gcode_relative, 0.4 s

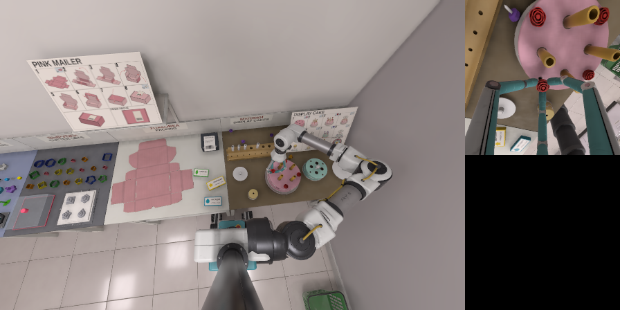R 392 -264 120, -20 0 -98, -97 -9 20, 19, tips 0 -16 198, 14 8 198, -14 8 198. Base. Camera 47 -11 1113, 42 -1 -91, -3 -100 -1

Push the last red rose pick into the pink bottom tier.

G91 G1 X0.4 Y0.6 Z-10.6 A0.4 B0.2 C0.1 S4.7
